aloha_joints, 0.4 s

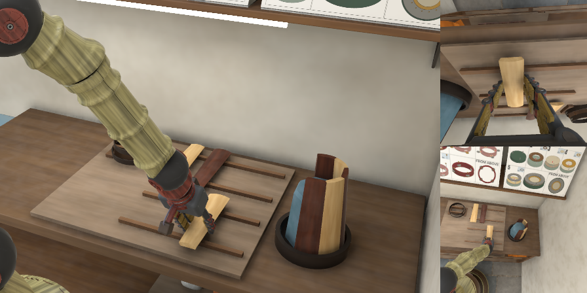R joints 12 -10 43 117 75 17 -104, 513 -24 53, 46 18 -87, -37 93 0, 48. Torso joints 97. Base. Camera -134 -713 839, 62 59 -52, 70 -72 1
[0.212, -0.178, 0.758, 2.038, 1.304, 0.292, -1.814, 0.36, 0.097, 0.000, 0.000, 0.000]

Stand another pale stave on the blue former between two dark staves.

[0.257, -0.068, 0.429, 2.148, 0.945, 0.422, -1.531, 0.28, 0.097, 0.000, 0.000, 0.000]
